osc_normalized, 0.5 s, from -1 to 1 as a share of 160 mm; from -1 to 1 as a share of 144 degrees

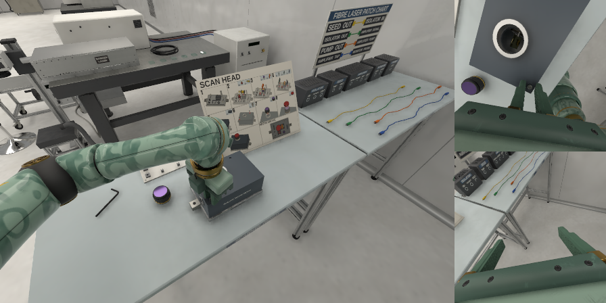R 431 -566 187, 72 -26 -65, -34 -94 0, 110. L 420 67 98, 3 0 -100, -64 -77 -2, 19. Base. Camera 144 5 532, 72 5 -69, 7 -100 0

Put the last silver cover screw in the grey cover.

[0.000, 0.000, 0.000, 0.000, 0.000, 0.000, -0.99, 0.126, 0.211, 0.137, 0.000, 0.000, 0.033, 0.47, 0.000, 0.000, 0.000]
